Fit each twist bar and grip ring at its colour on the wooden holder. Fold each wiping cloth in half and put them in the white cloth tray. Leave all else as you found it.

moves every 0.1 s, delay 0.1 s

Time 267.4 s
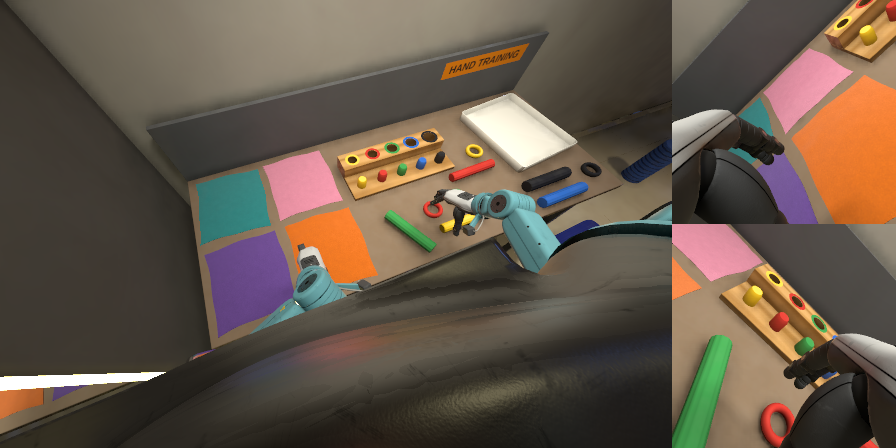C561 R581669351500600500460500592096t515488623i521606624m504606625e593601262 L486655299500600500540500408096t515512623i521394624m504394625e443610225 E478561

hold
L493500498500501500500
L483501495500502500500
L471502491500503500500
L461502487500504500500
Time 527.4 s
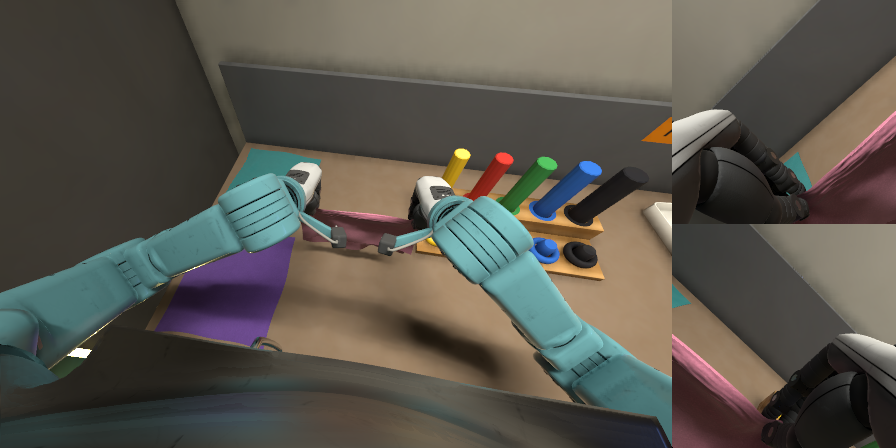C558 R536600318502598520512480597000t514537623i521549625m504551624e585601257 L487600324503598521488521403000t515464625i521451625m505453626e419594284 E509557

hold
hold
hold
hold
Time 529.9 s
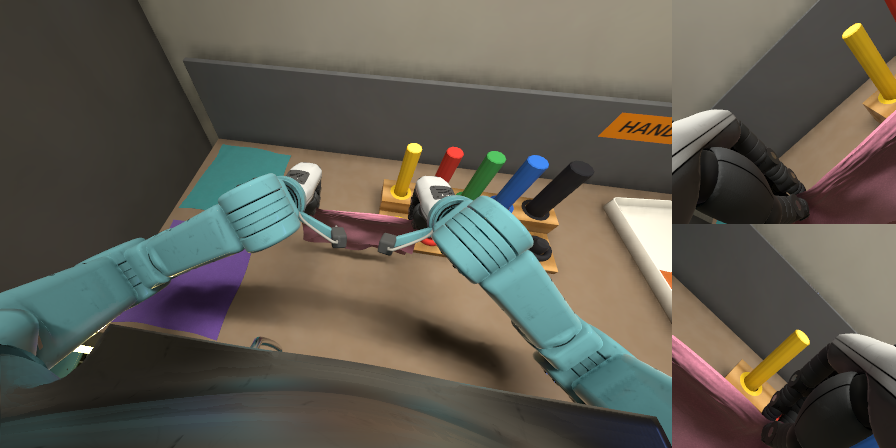C558 R536600318502598520512480597000t514537623i521549625m504551624e585600257 L487600324503598520488521403000t515464625i521451625m505453626e420594284 E509557

B498444500
B498440501
B498437501
B498435501
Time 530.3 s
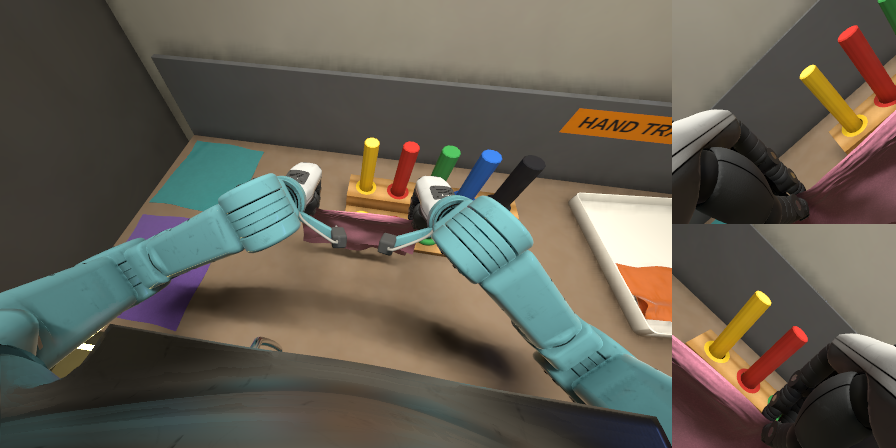C558 R536600318502598520512480597000t514537623i521549625m504551624e585600257 L487600324503598520488521403000t515464625i521451625m505453626e419594284 E509557

B497433501
B497431501
B497429500
B498428500
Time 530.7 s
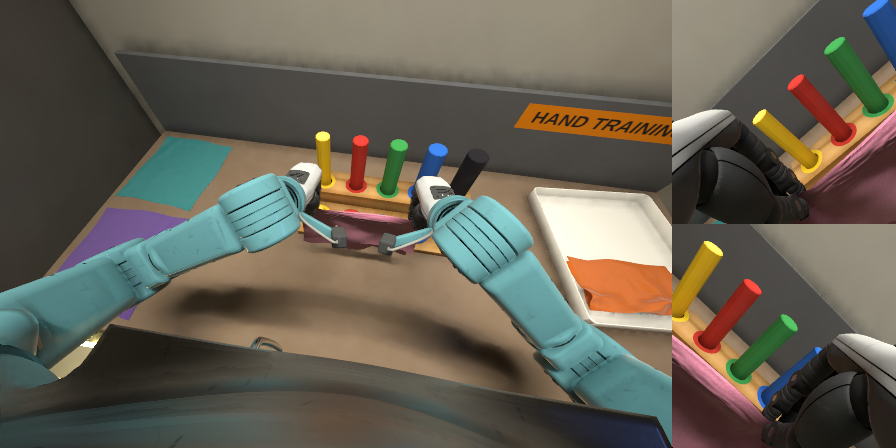C558 R536600318502598520512480597000t514537623i521549625m504551624e589600256 L487600324503598520488521403000t515464625i521451625m505453626e423594284 E509557

B498428501
B497427501
B497427501
B497428501
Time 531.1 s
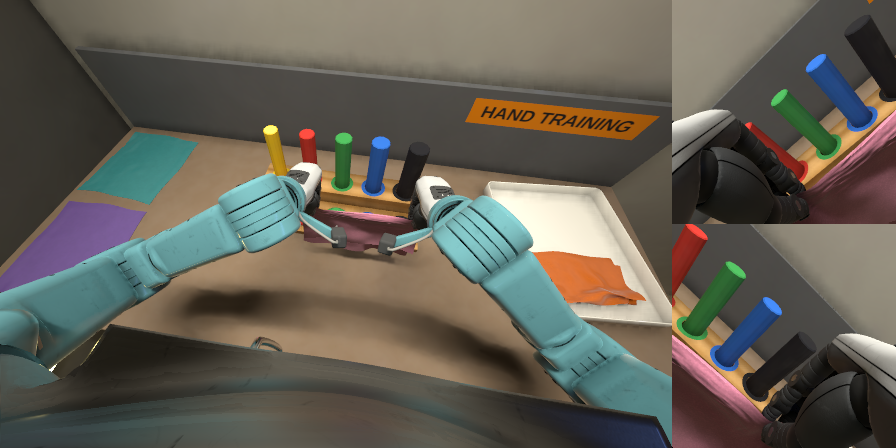C558 R536600318502598520512480597000t514537623i521549625m504551624e585600257 L487600324503598520488521403000t515464625i521451625m505453626e419594284 E509557

B498429501
B498430501
B498431501
B497433500
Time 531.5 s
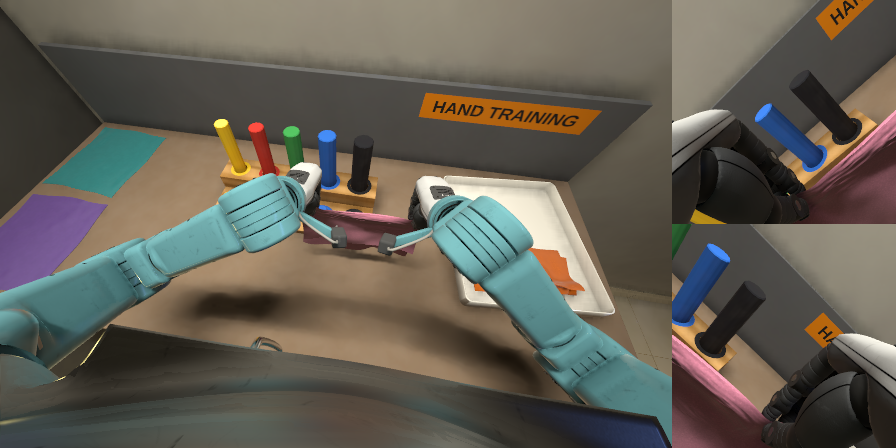C558 R536600318502598520512480597000t514537623i521549625m504551624e585600257 L487600324503598520488521403000t515464625i521451625m505453626e419594284 E509557

B497435500
B498437501
B498440501
B498444501
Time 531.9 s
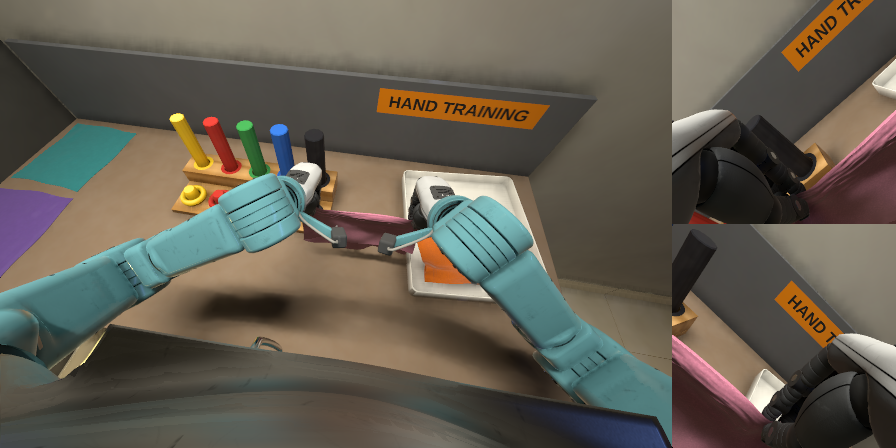C558 R536600318502598520512480597000t514537623i521549625m504551624e585600257 L487600324503598521488521403000t515464625i521451625m505453626e419594285 E509557

B498448501
B498451500
B498455500
B499459500
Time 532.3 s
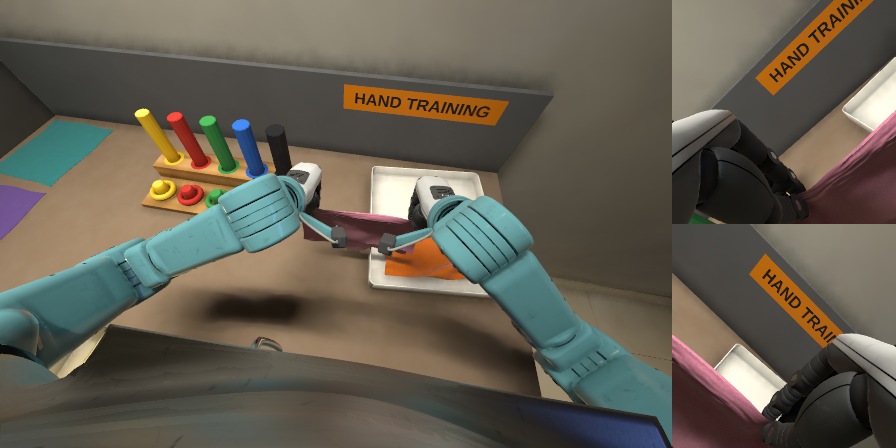C558 R536600318502598520512480597000t514537623i521549625m504551624e585600257 L487600324503598520488521403000t515464625i521451625m505453626e419594284 E509557

B499464501
B499468501
B499473500
B499478500
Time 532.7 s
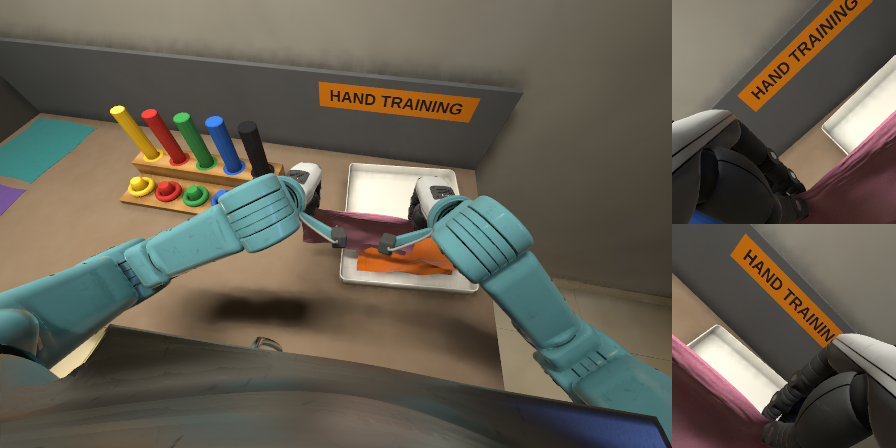C558 R536600318502598520512480597000t514537623i521549625m504551624e585600257 L487600324503598520488521403000t515464625i521451625m505453626e419594284 E509557

B499483500
B500488500
B500494500
hold
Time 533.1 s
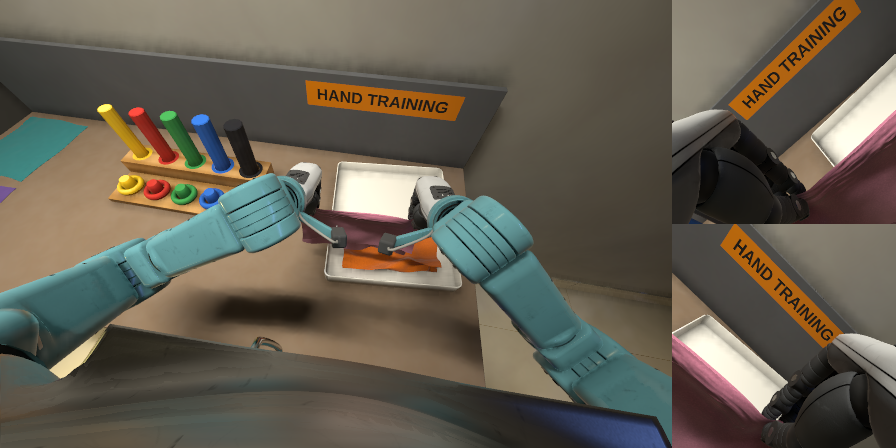C558 R536600318502598520512480597000t514537623i521549625m504551624e585600257 L487600324503598521488521403000t515464625i521451625m505453626e419594285 E509557

hold
hold
hold
hold
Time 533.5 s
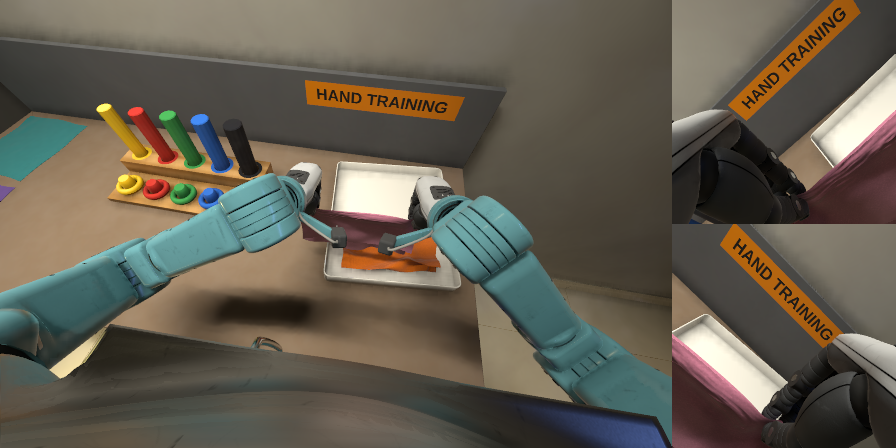C558 R536600318502598520512480597000t514537623i521549625m504551624e585600257 L487600324503598520488521403000t515464625i521451625m505453626e419594284 E509557

hold
hold
hold
hold
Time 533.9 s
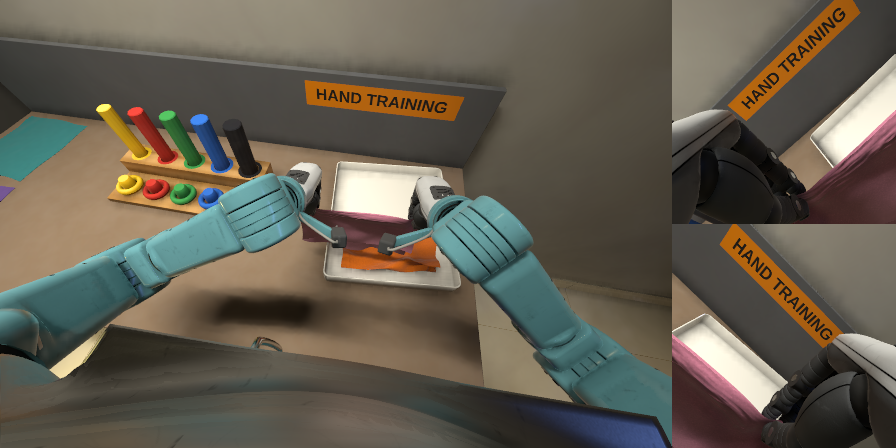C558 R536600318502598520512480597000t514537623i521549625m504551624e585600257 L487600324503598520488521403000t515464625i521451625m505453626e419594284 E509557

hold
hold
hold
R503500505 L503500505
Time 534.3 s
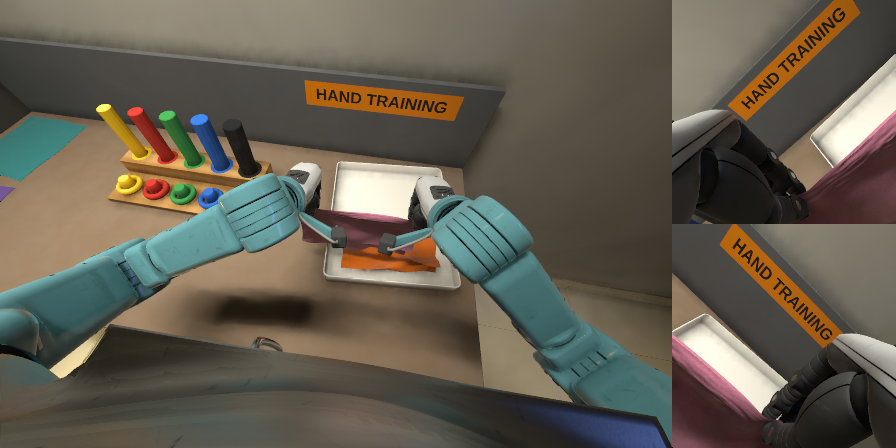C558 R536600318502598520512480597000t514537623i521549625m504551624e585600257 L487600324503598520488521403000t515464625i521451625m505453626e419594284 E509557

R506500511501500500500 L506500511501500500500
R510501518502499500500 L510501517502499500500
R512501521503499500500 L512501520503499500500
R513501523503499500500 L513501522503499499500
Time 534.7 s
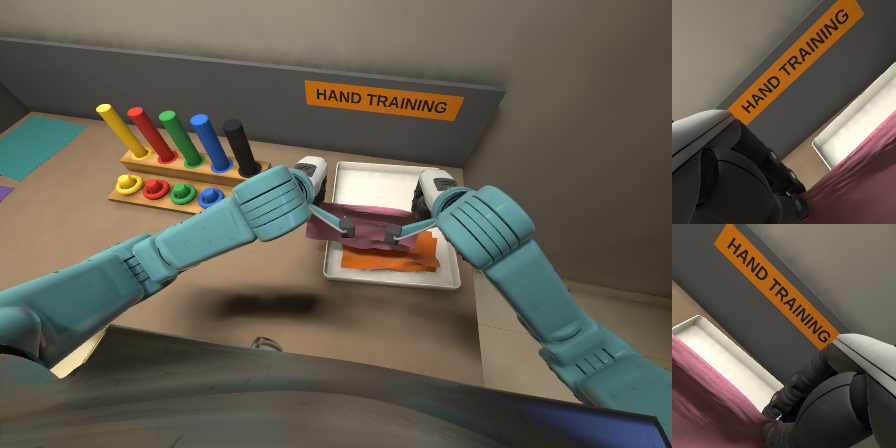C558 R539601323502598522511478597000t514537623i521549625m504551624e587600257 L490601329503597522488522403000t515464625i521451625m505453626e421594286 E509557

R513501523503499499500 L512500522503500499500
R513501523503499499500 L512500522503500500500
R513501523503500500500 L512501521503499500500
R513501523503500500500 L513501522503499499500
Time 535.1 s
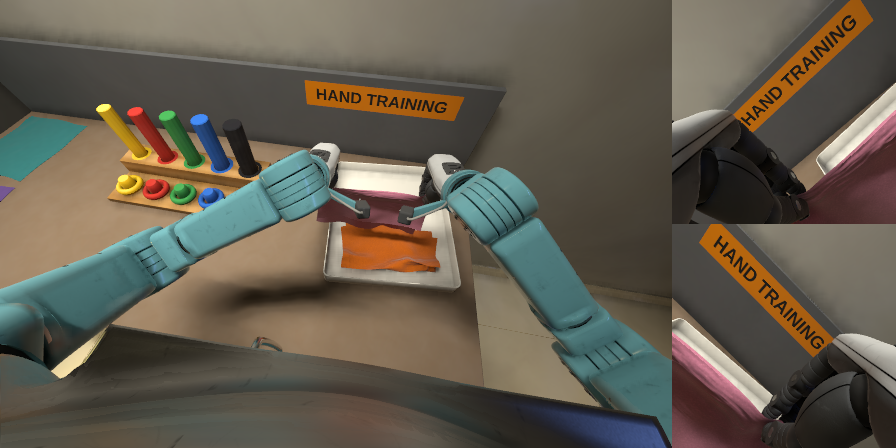C558 R544601333503597526510474596000t514537623i521549625m504551624e590598258 L495601339502597526489526404000t515464625i521451625m505453626e426593289 E509557

R512501523503499500500 L513501522503499499500e509494508
R512501523503499500500 L512501522503499499500
R513501523503499500500 L512501522503500500500
R513500523503499500500e507493505 L513501522503500500500
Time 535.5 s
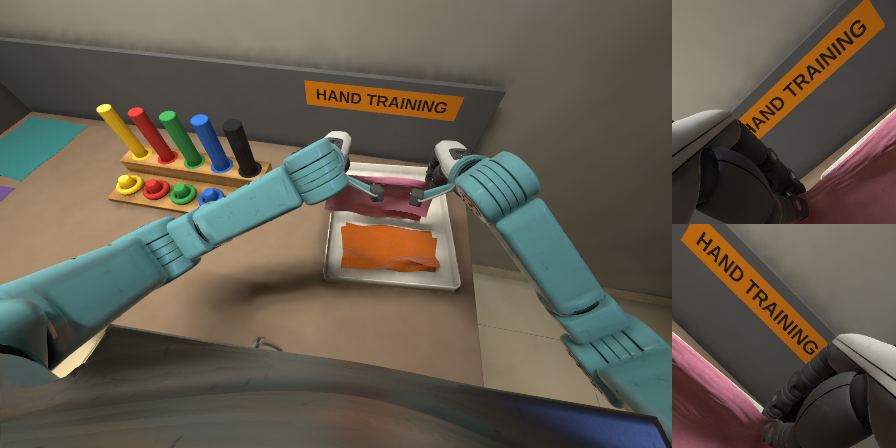C558 R549602344502596529509471595000t514537623i521549625m504551624e592596260 L501602349503595530491530405000t515464625i521451625m505453626e431591292 E509557

R513500523503499500500e507493506 L513500522503499499500
R513501523503499499500e505494505 L513501522503499499500
R513501522503500499500e503495505 L513501522503499499500
R512501522503500500500 L512501521503499500500
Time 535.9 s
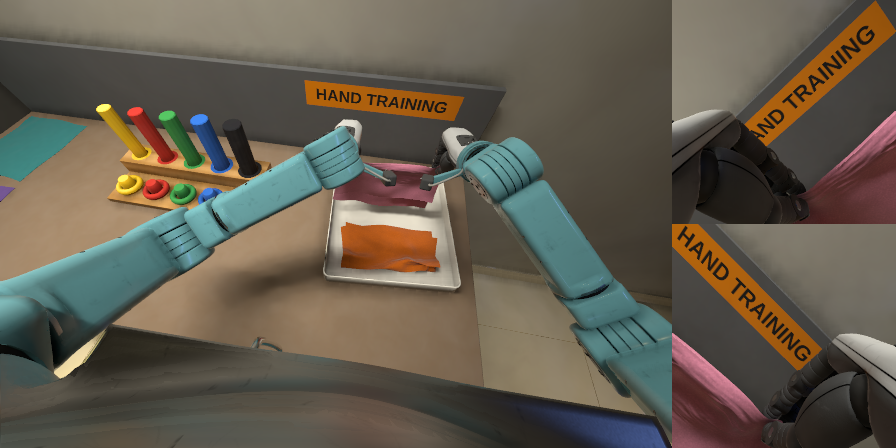C558 R554602354503594533508467594000t514537623i521549625m504551624e595593262 L506602359503594534492534406000t515464625i521451625m505453626e436589295 E509557

R512501523503499500500 L512500521503500500500
R512501523503499500500 L511501522503500499500
R511501524504499500500 L510501523503499499500
R509502524 L509502523503499499500
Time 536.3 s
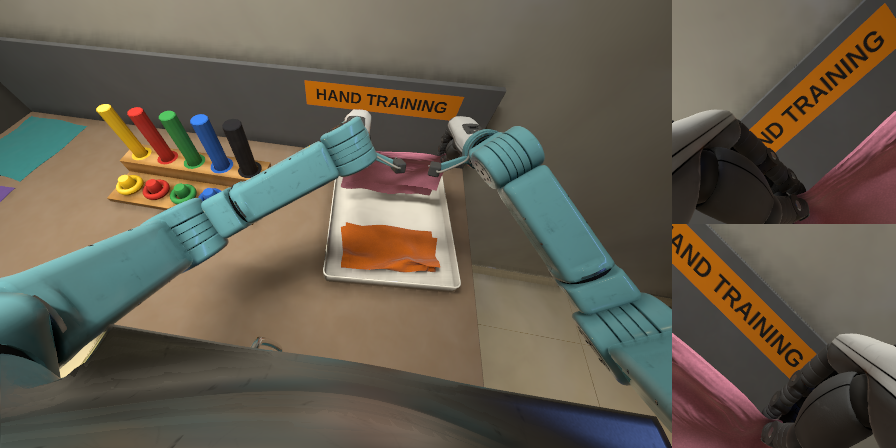C558 R559602363503593536507464593000t514537623i521549625m504551624e595590265 L510602367503593537493537407000t515464625i521451625m505453626e442586298 E509557

R508503524503500499500 L507503524504500500500
R506504525504500499500 L505504524504500500500
R503504525504500500500 L503505524503500499500
R503504525504500500500 L502504525503500499500e507491506
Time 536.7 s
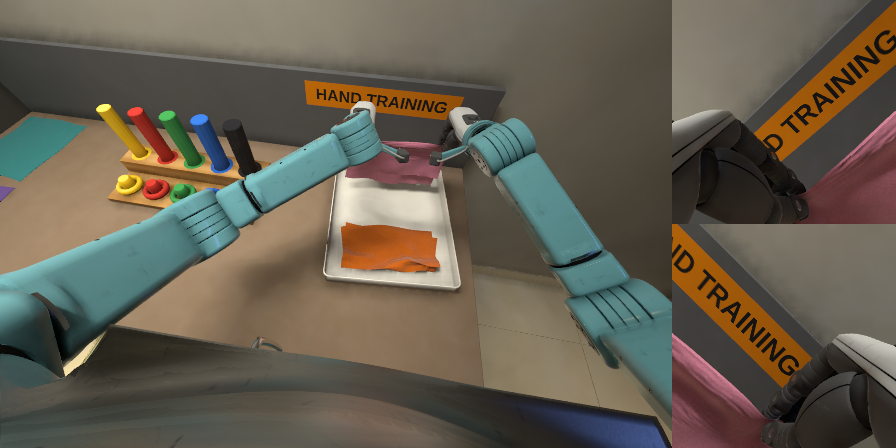C558 R562604375503591541506459591000t514537623i521549625m504551624e593588269 L514604379503591541494542409000t515464625i521451625m505453626e447583299 E509557

R502505525504500500500 L502505525504500500500e507490506
R502507525504500499500 L502506524504501500500
R502509523503500499500 L502509521504500499500
R502513516503500500500 L501513515503500499500
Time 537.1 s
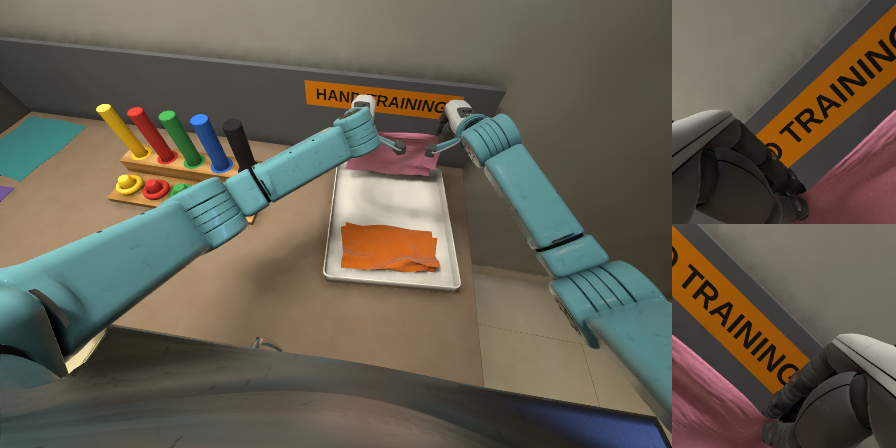C558 R563606386503589546506454589000t514537623i521549625m504551624e588586275 L514606390503589546493546411000t515464625i521451625m505453626e451579302 E509557

R501516508504500500500 L501516507503500500500
R500515503 L500515503503500500500
R500511501502500500500 L500512501
R500506500 L500506500
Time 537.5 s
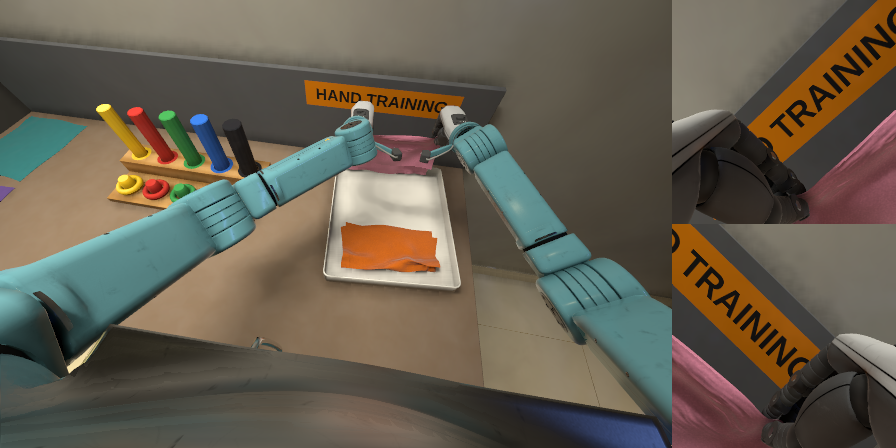C558 R563612390503587549506451587000t514537623i521549625m504551624e584587276 L514612393503587549494550413000t515464625i521451625m505453626e454580301 E509557

hold
hold
R500500500
hold
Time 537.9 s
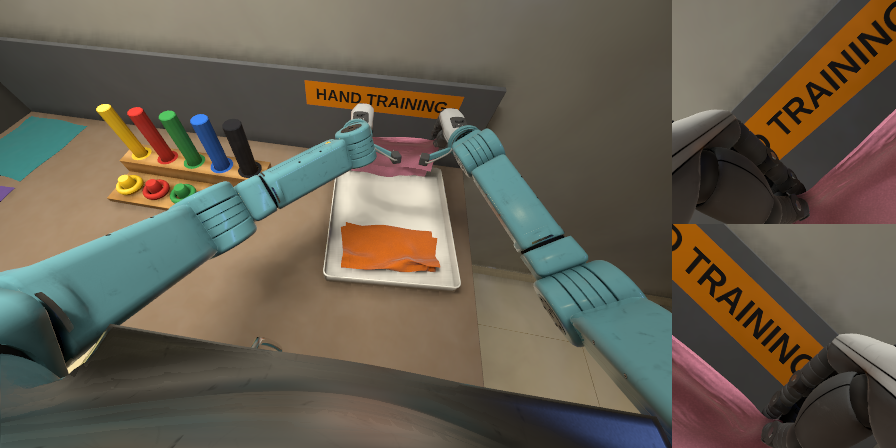C558 R563613389503587550506450586000t514537623i521549625m504551624e584588275 L515613393503587550494550413000t515464625i521451625m505453626e455580301 E509557

hold
hold
hold
hold
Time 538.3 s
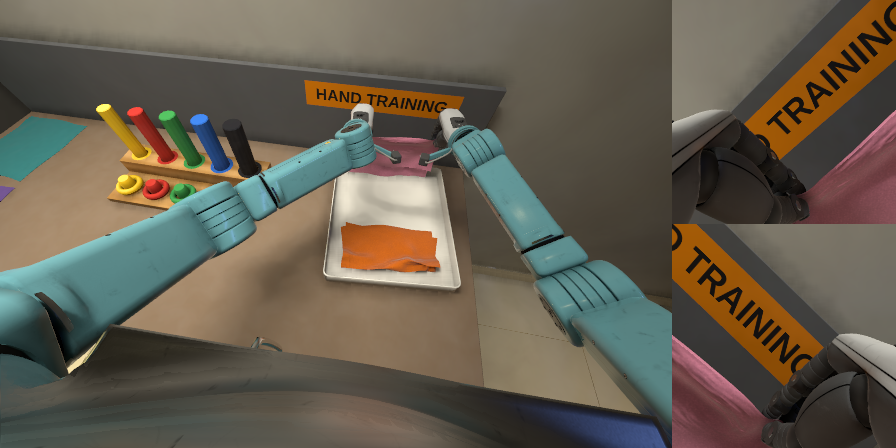C558 R563613389503587550506450586000t514537623i521549625m504551624e584588275 L515613393503587550494550413000t515464625i521451625m505453626e455580301 E509557

hold
hold
hold
R500503499 L500503499
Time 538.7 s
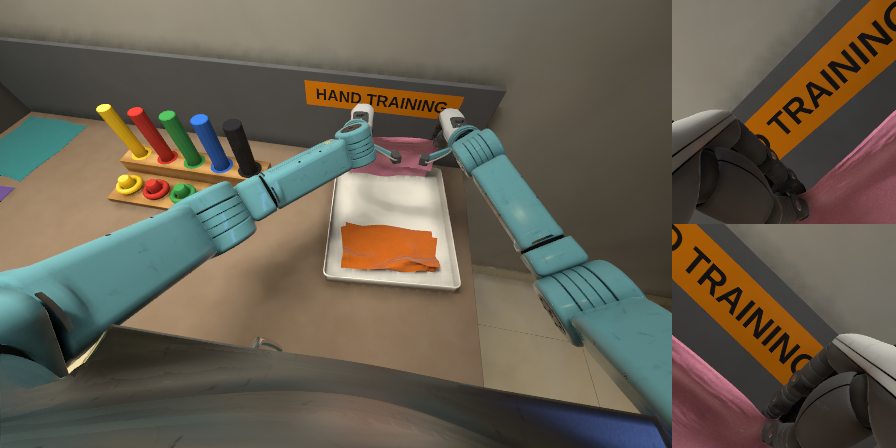C558 R563613389503587550506450586000t514537623i521549625m504551624e584588275 L514613393503587550494550413000t515464625i521451625m505453626e455580301 E509557

R500506498 L499506498
R500509497 L499510497
R499510495 L499511496501500500500
R499511493500501499500 L499511493
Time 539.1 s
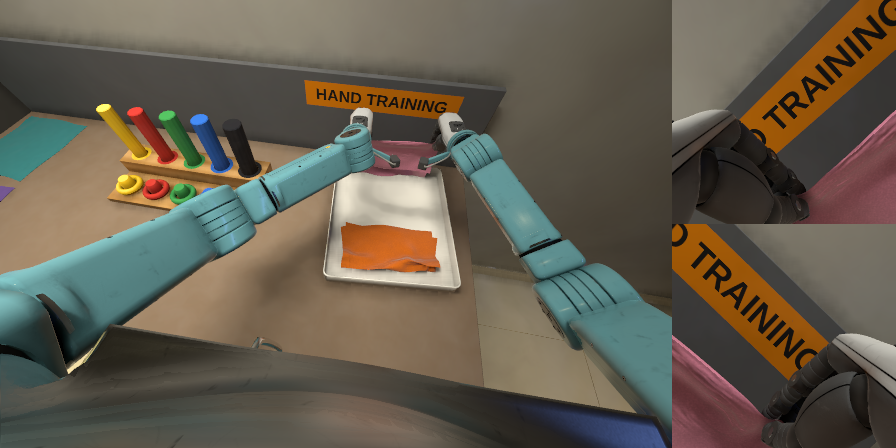C558 R563616388503587550506450586000t514537623i521549625m504551624e583589275 L514616392503587550494550414000t515464625i521451625m505453626e454581300 E509557

R499510491 L499510491
R499508490501500500500 L498508490
R500507489 L498507489501500500500
R499506489e506505490 L499506489
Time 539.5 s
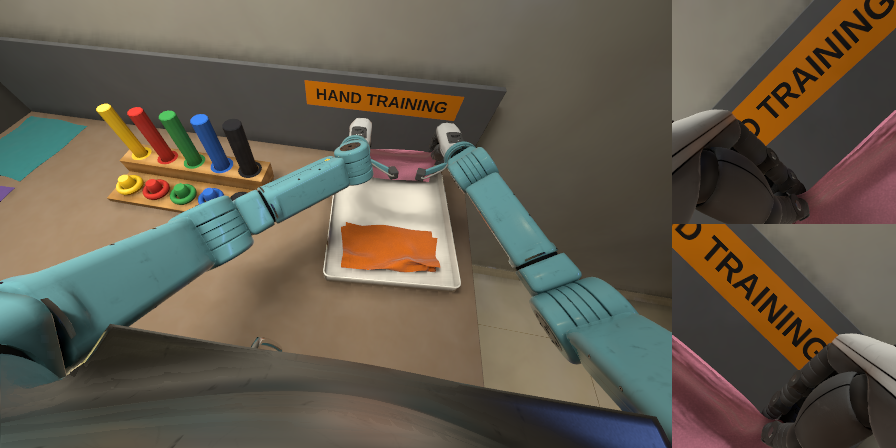C558 R563620385504586551506449586000t514537623i521549625m504551624e583592271 L514620388503586551494551414000t515464625i521451625m505453626e453584298 E509557

R499506488 L499506488
R499506488501500500500 L499506488
R499505488 L499506488501500500500
R499505488 L498505489
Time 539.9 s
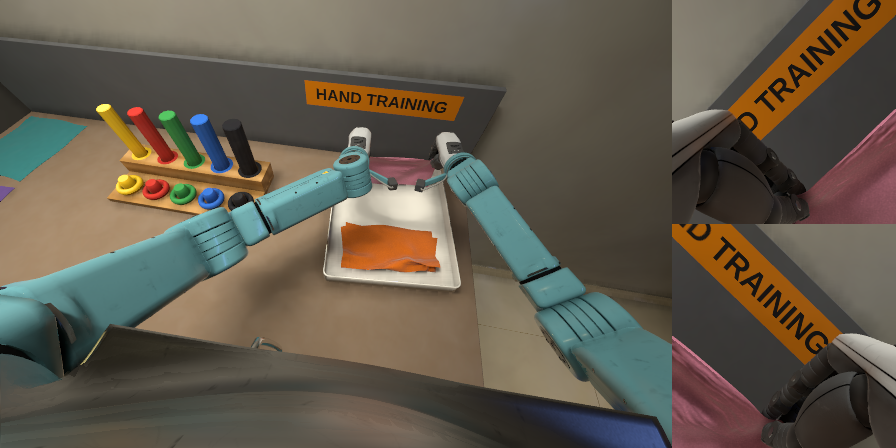C558 R562622380504586551506448585000t514537623i521549625m504551624e585595266 L514622383504586551494551414000t515464625i521451625m505453626e450588295 E509557

R499506488 L498506488e493505496
R499506488501500499500 L499506488501500500500
R499506489 L499506489
R500505490 L499506490
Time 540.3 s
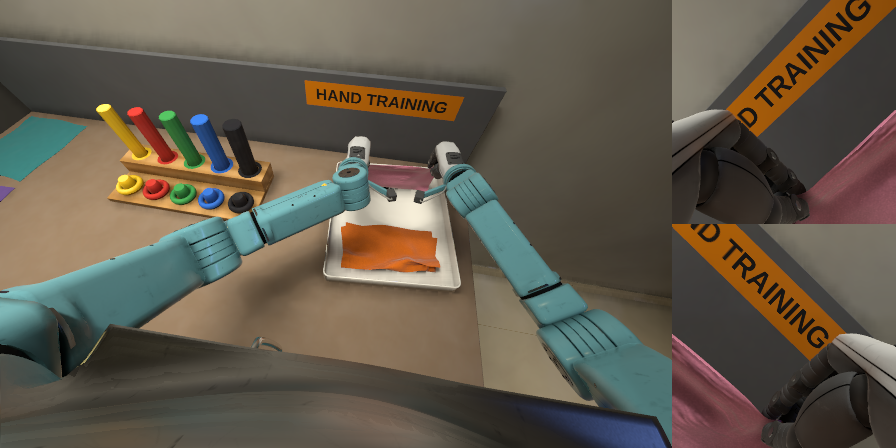C558 R562624374504585552506448585000t514537623i521549625m504551624e586598261 L513625378504585553494553415000t515464625i521451625m505453626e448591293 E509557

R499505491 L499504491
R499504493 L499504493
R500503495 L500503495
R500501498501500500500 L500501497501500500500
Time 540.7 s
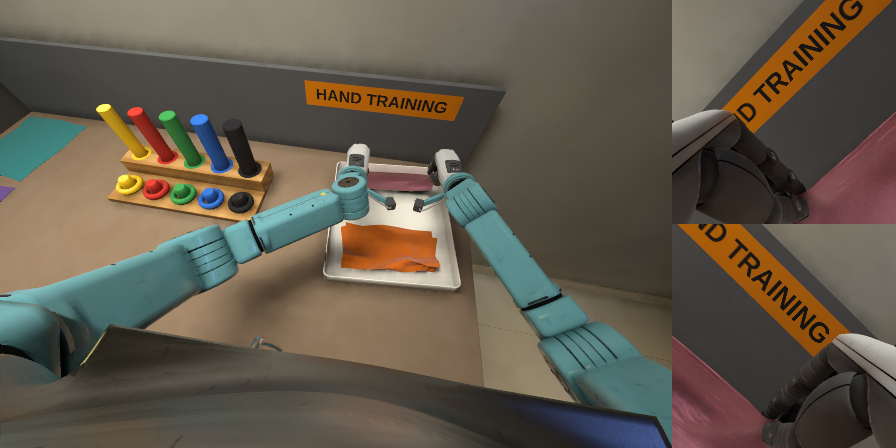C558 R562626371504585552506447585000t514537623i521549625m504551624e586600258 L513626375504585553494553415000t515464625i521451625m505453626e446593291 E509557

hold
L500500500500500500500
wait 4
R499500499
hold
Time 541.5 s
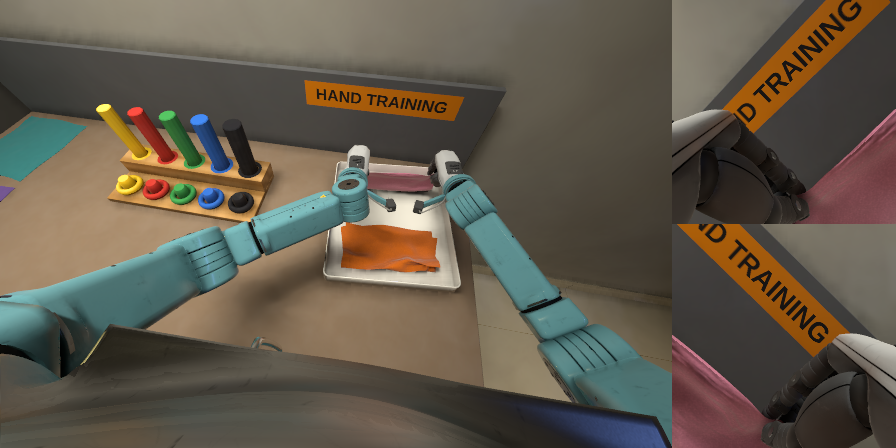C558 R562626371504585553506447584000t514537623i521549625m504551624e586600257 L513627374504585553494553416000t515464625i521451625m505453626e446593290 E509557

hold
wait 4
R500502498 L499502498
R500503495 L499504495
R500505492 L499505492
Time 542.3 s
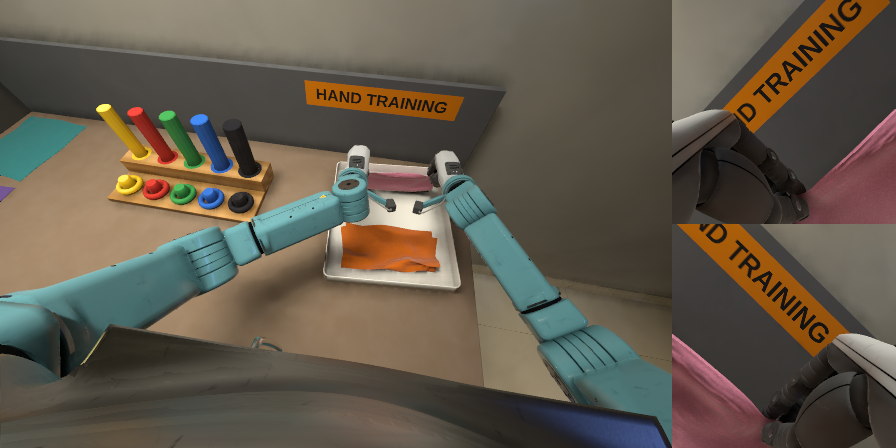C558 R562627370504585553506447584000t514537623i521549625m504551624e586600256 L513627374504585553494553416000t515464625i521451625m505453626e446593290 E509557

R499506490 L499506490501500500500
R499507489 L499507489
R500507489501500500500 L499507489
R500507489 L499507489
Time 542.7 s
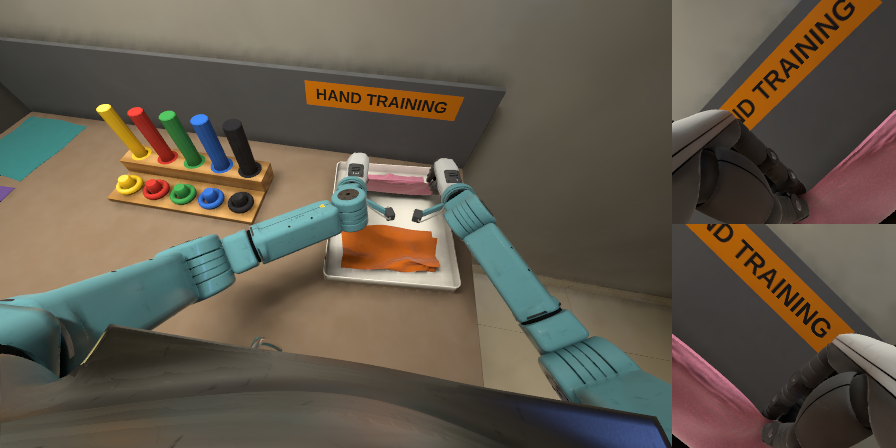C558 R561629366504585553506447584000t514537623i521549625m504551624e586602253 L513629370504584554494554416000t515464625i521451625m505453626e445596288 E509557

R499508489 L499508489501500500500
R499508490 L499508489
R499508490501500501500 L499508490
R499508490 L499508490501500499500e496503496
